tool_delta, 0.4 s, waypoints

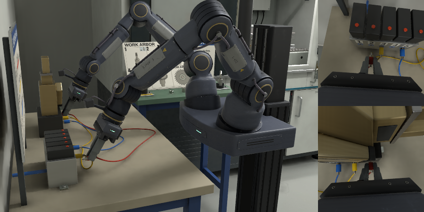R -390 440 1390, -46 87 -18, -36 0 93, 12. L -198 438 958, -47 87 -17, -35 -1 94, 12. Base. Camera 1344, 0 28 96, 100 -1 0

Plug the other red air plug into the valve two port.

R501500500500500500513 L500500500500500500488 B500500500
